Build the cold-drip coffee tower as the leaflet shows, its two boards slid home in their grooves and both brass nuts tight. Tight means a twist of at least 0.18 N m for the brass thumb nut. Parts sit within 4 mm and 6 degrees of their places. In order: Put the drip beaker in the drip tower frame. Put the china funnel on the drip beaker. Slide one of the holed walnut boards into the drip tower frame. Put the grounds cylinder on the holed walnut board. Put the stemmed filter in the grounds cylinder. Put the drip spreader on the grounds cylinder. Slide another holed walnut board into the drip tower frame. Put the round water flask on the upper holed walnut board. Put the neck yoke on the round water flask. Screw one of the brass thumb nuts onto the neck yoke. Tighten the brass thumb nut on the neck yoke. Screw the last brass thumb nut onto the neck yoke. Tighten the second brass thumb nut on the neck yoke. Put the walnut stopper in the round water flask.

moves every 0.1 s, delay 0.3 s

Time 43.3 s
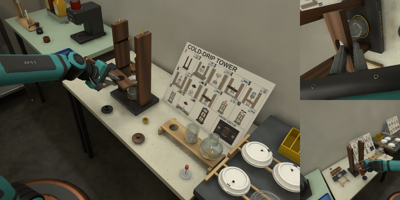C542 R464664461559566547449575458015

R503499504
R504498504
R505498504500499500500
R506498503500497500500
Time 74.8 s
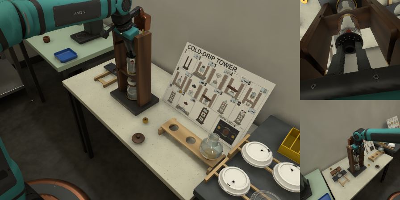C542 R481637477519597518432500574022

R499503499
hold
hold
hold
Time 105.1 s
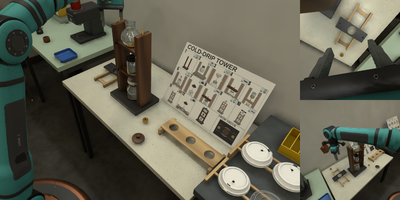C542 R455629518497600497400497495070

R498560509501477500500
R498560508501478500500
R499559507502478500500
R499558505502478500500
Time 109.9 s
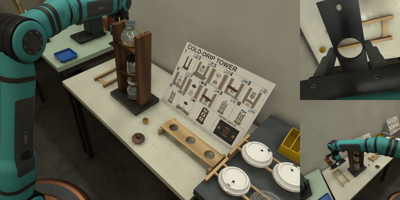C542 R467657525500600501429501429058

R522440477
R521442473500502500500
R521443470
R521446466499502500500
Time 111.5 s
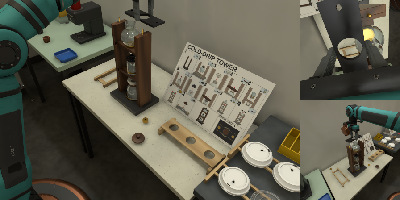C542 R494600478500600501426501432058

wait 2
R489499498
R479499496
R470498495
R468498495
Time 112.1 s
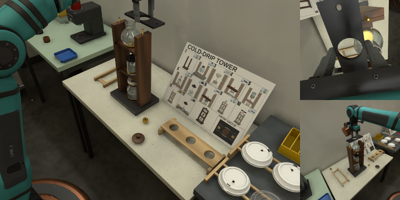C542 R494600478500600500426501432058

R473501497499499500500
R481504497
R490506498
R495508499
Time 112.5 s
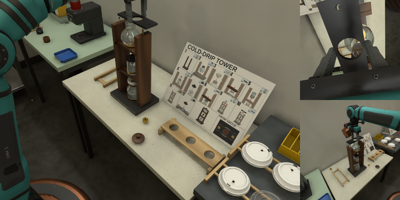C542 R486600476501600500426501432058

R498509499
R499510499
R499511499
R499511499
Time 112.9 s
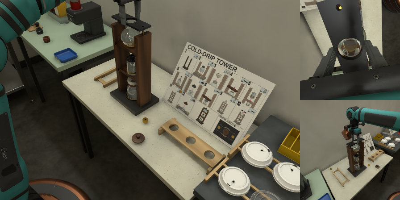C542 R481603476501600499427500432058

hold
R499503499
hold
hold
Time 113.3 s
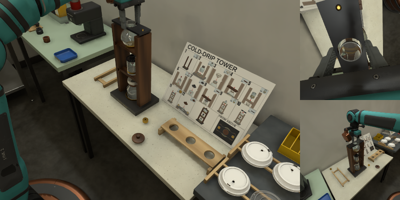C542 R481607476501600499427500432058

R499499499500500500512
hold
hold
hold
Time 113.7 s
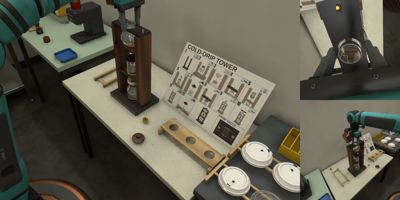C542 R481608476501600500427500432058

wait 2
R499486499
R498474497500499500500
R492468486500495500500
R485472473499490499500
R479482457500485498500
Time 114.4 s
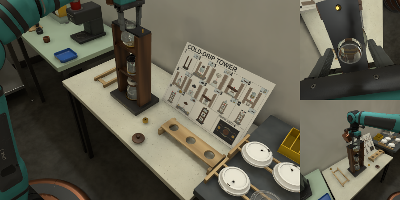C542 R481607476500600499427500432070

R479494448500481498492
R485510444501478498500
R492525445502477499493
R501540452502479500500
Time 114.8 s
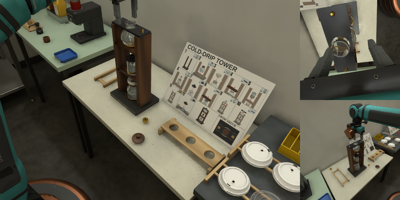C542 R477598468502600499434500425070

R506549458502480500495
R511555467502482500500
R512558473501483500500
R514560478501484501500
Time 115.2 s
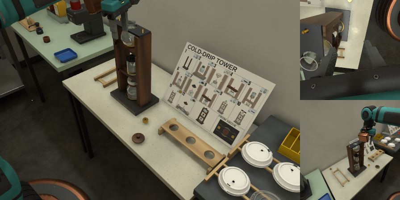C542 R473605449503600502457503410055

R515562483500485501500
R516563488500486501500
R516564491499486500497
R517563494499487500497
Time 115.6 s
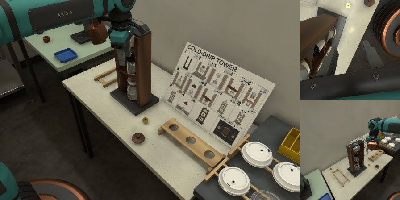C542 R478626439502600505478505403050

R517563496499487500500
R517564498499487500500
R516564500498488500500
R516564501498488499500
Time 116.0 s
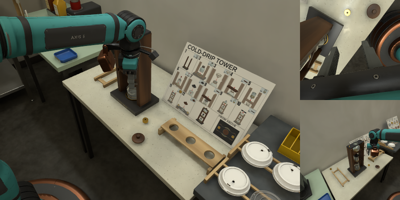C542 R484649435500600504495504400047

R515562503498488499500
R513553503498490499500
R510543503498492499500
R506525502499495499500
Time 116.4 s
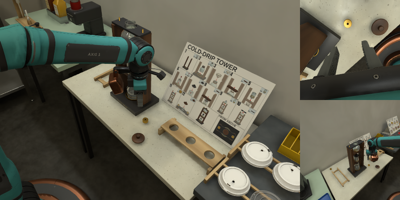C542 R490672436499600502510502401047

hold
R500501500
hold
hold
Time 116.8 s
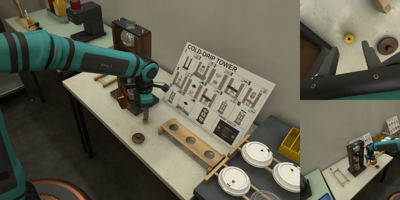C542 R495689437500600500521500402047

R500508500
R500517500
R500524501
R500524501
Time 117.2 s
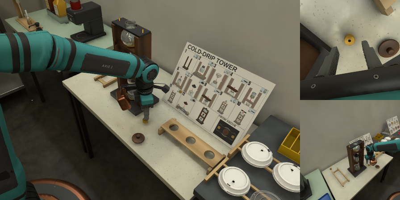C542 R495690437500600500522500402047

R499520500
R499515499
R499507499
R499502500
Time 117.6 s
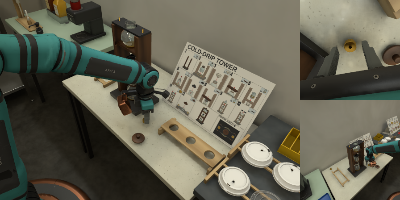C542 R495698437500600500521500402047

hold
hold
hold
R499499499500501500460
R499499499500501500460
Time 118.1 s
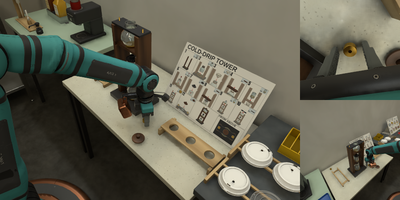C542 R495701437500600500521500402047

R499499499500500500460
R499499500500500500475
hold
hold
R498485499500499500500
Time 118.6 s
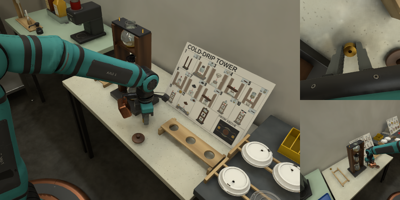C542 R495701437500600500521500402024

R496471498
R492453496500498500500
R488443494500497500500
R485437493500496500500
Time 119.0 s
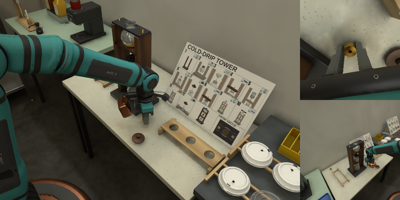C542 R495699437499600500521500402024

R485435493500495500500
R486435495500495500500
R487434497500495500500
R487434500500495500500
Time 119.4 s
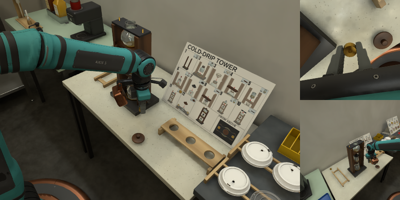C542 R491679435500600500525500403024

R488434502500495500500
R489434505500495500500
R490435508500495500500
R492435511500495500500
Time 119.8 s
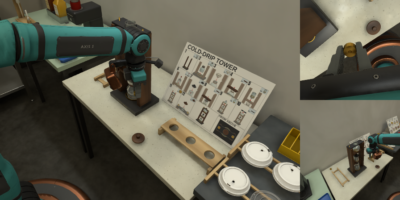C542 R487656434500600500531500405024

R494435514500495500500
R496436518500495500500
R498437522500494500500
R500439526500494500500
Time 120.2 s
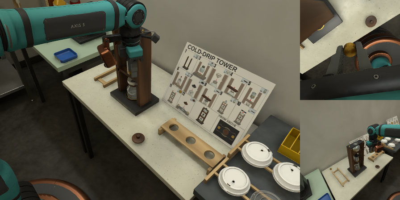C542 R484633437500600500537500407024

R503442530500495500500
R507449535500496500500
R512459538500497500500
R517478536
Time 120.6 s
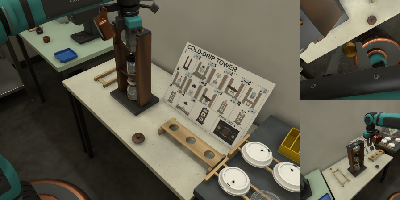C542 R483611445500600500543500410024

R519495530
R514503518
hold
R501499502
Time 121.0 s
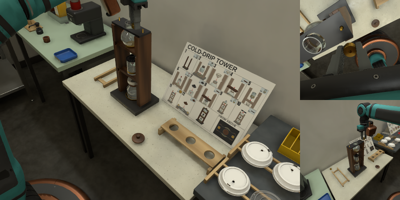C542 R487599458500600499546499411024

R499499500
hold
hold
hold
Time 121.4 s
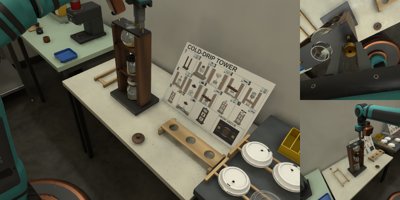C542 R490600461500600500546500411024

R504498502
R508499504
R509502504
R506505502
R502506500
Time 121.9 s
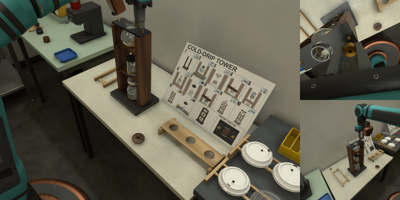C542 R490600461500600500546500411024

R499506499
R498508499
R498508499
hold
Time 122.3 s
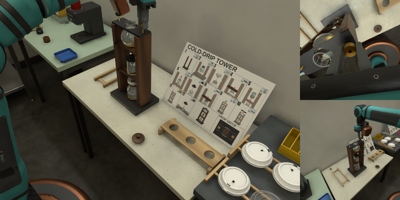C542 R493601463500600500546500411024

hold
hold
R499499500500522500504
R499499500500545500500
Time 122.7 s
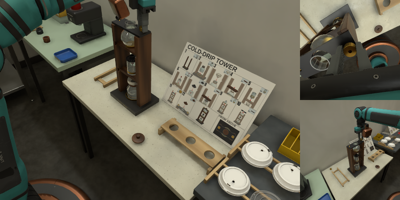C542 R493605463500600500546500411024

R499499500500562500500
R499499500500565500500
R499499500500566500500
R499499500500566500500
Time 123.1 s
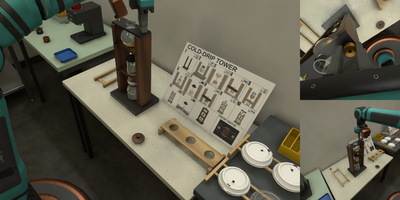C542 R493605463500600500525500403025

R499499500500566499500
R499499500500566499500
R499499500500566499500
R499499500500567499500
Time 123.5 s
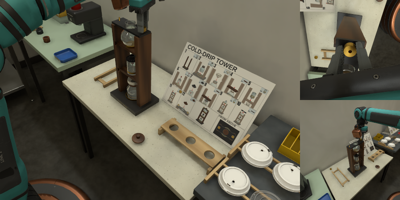C542 R493605463499600500447499415025

R499499500500567499500
R499499500500566499500
R499499501500566499500
R500499501500566499500
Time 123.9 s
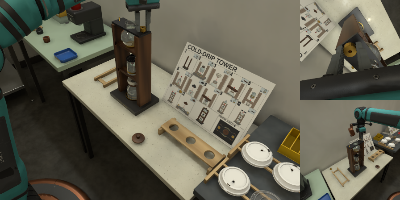C542 R493605462500600500402500480025

R500499501500566499500
R500499500500566499500
R499499500500566499500
R499499500500567499500
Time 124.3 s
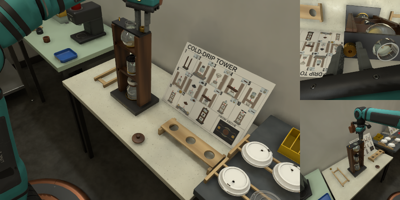C542 R493605463499600499418500558025

R500499500500567499500
R500499500499566499500
R500499500499566499500
R500499500499566499500
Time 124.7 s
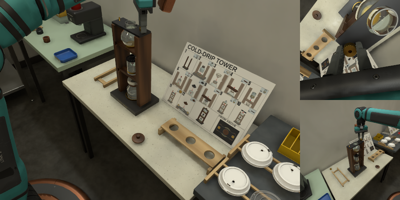C542 R493605463499600500486500599025

R500499500499566500500
R500499500500566500500
R500499500500566500500
R500499499500567500500
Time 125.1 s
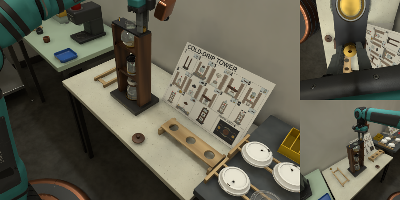C542 R493605463500600500563500578025

R500499499499567500500
R500498499500563500500
R499498499500543500500
R499498499500522500500
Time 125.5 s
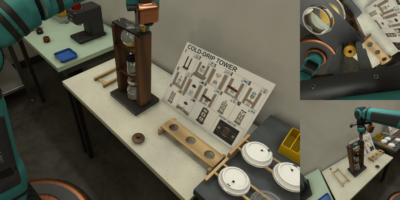C542 R493605463500600500600500508025

hold
hold
hold
R499499499500477500510
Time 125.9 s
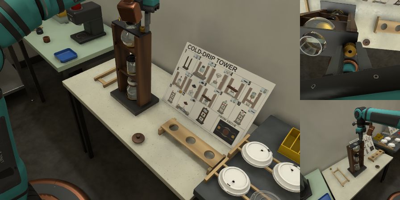C542 R493605463500600500588500452025

R499499499500454500500
R499499500500437500500
R499499500500433500500
R499499500500433500500
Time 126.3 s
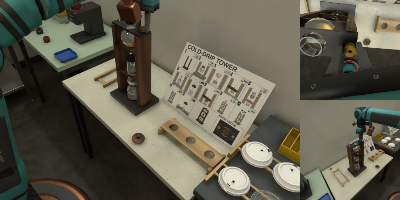C542 R493605463500600500590500456031

R499498499500433500500
R499498499500433500500
R499499499500432500500
R499499499501432500500
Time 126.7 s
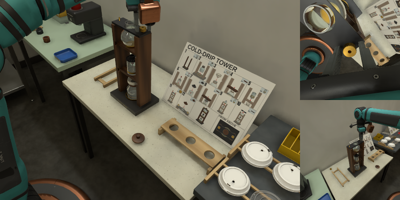C542 R493605463500600500595500533035

R499499499501433500500
R499498499501433500500
R499499500500433500500
R499499500500433500500
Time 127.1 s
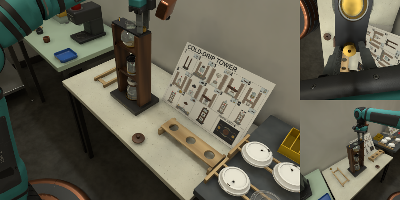C542 R493605463499600499539501592035

R499499500500433500500
R499498499501433500500
R498498499501432500500
R499499499501432500500
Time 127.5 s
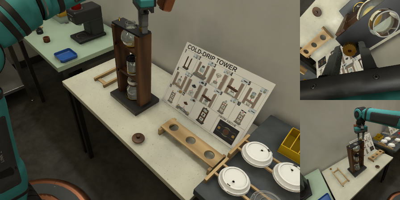C542 R493605463500600499459500591035

R499499499500433500500
R499499499500433500500
R499499499500433501500
R499499499500433501500
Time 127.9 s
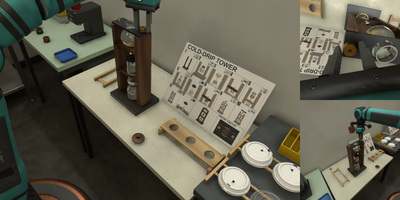C542 R493605463500600500405500531035

R499499500500433500500
R499499500500433500500
R499498500500432500500
R499499499500432500500
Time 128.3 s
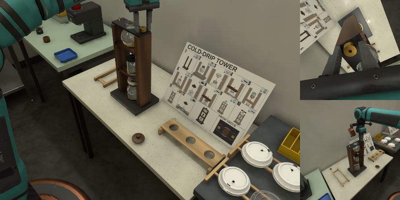C542 R493605463500600500413500451035

R499499499500433500500
R499499499500433500500
R499498499500437500500
R499499500499456500500
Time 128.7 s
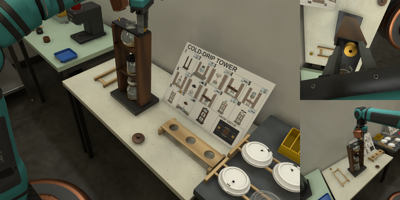C542 R493605463500600500477500403035

R499499500499478500500
R499499500
R499498499500499500500
hold
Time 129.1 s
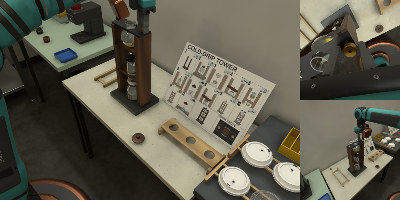C542 R493605463500600500549500413035

hold
hold
hold
R499499500500523500485
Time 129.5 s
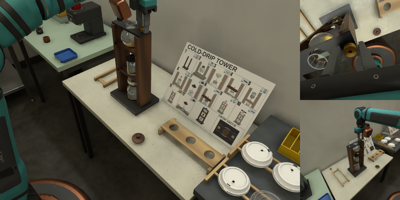C542 R493605463500600500554500416035

R499499500500546500500
R499499499500562500500
R498499500500566500500
R498499500500567500494
R498499500500568499500
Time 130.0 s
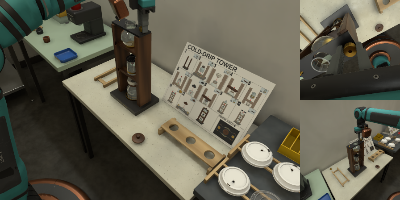C542 R493605463500600500533500406025

R499500500500568499500
R499500500500568500500
R499500500500567500500
R499500500500567500500
